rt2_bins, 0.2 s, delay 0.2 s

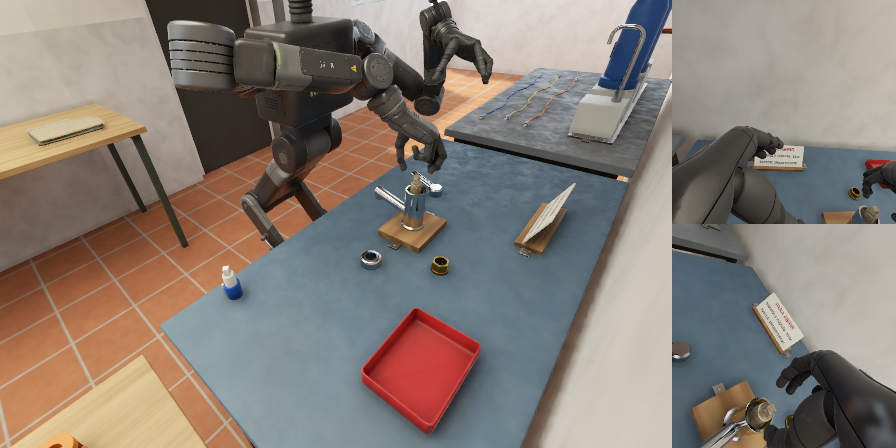R 452 -128 187, 1 0 -100, 89 46 1, 45, tips 15 17 124, 24 77 126, 6 77 126, -10 40 66, -22 39 60. L 421 126 322, 21 -71 -67, -98 -18 -11, 96, tips 15 12 123, 21 -106 124, 4 -106 125, -13 -107 122, -28 -104 102. Base. Camera 762 -755 546, -54 59 -60, 77 64 -7

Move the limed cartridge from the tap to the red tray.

0 128 128 115 128 128 128 158 128 128 128 128 128 128 128 128 128 128 129 129 128 128 129 128 128 128 128 128 128 0 128 128 128 128 128 128 128 128 128 128 128 128 128 128 128 128 128 128
